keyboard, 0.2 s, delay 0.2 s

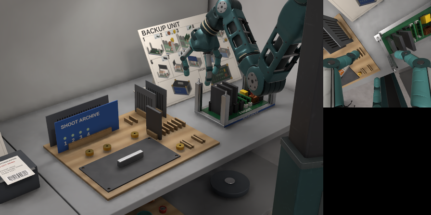R 135 637 1459, -1 100 0, 94 1 -34, 94, tips 0 -56 152, 48 28 152, -47 27 152. Base. Camera 816, 0 46 89, 100 1 0

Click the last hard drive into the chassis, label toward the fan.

> a38 f3 s25
